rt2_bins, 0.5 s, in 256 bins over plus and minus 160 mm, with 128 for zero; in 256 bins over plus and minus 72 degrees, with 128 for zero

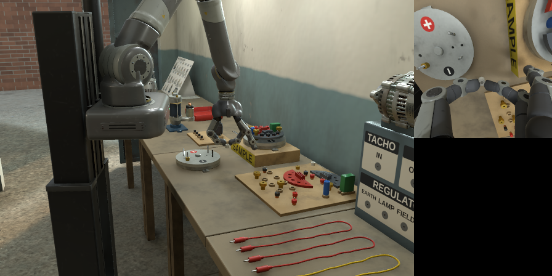R 368 316 895, 4 0 -100, 100 3 4, 7, tips 0 -18 158, 30 95 177, 0 12 159, -30 95 176. Base. Camera 256 -1108 1353, 2 96 -29, 100 -3 -1

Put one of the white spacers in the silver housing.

0 78 191 124 128 131 97 255 128 128 128 128 128 128 128 128 128 128 128 128 128 128 128
